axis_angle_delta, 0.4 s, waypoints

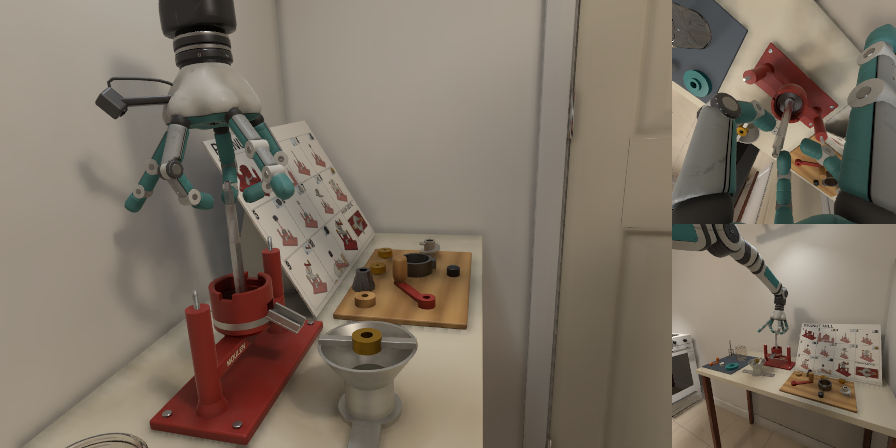R 705 -250 207, -5 15 -99, -59 -80 -9, 40, tips 0 -28 132, 111 -36 131, 16 23 133, -16 22 133, -113 -36 129. Base. Camera 624 274 320, -7 -96 -27, -99 9 -6

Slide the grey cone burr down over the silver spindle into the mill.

position: 0.0 0.0 0.6; gripper: 4.0; thumb: 0.0 0.0 0.0; index: 0.2 0.0 -0.2; middle: 0.0 0.0 0.0; ring: 0.0 0.0 0.0; little: 0.0 0.0 0.0
base: -0.1 0.1 0.0
